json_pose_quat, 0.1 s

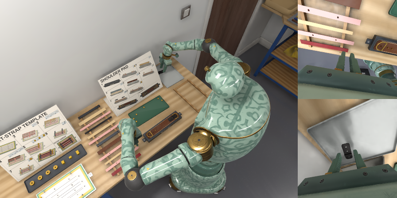R 589 -348 39, 11 18 -98, -86 51 -1, 37. L 393 308 99, -17 6 -98, -34 -94 1, 14. Base. Camera 56 618 1277, 32 -45 -84, -84 -54 -3
{"right": {"position": [0.589, -0.348, 0.039], "rotation": [0.093, -0.495, 0.862, 0.051], "gripper": 0.037}, "left": {"position": [0.393, 0.308, 0.099], "rotation": [0.014, -0.980, 0.174, 0.091], "gripper": 0.014}, "base": [0.000, 0.000, 0.000]}

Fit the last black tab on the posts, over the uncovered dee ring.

{"right": {"position": [0.589, -0.348, 0.030]}}
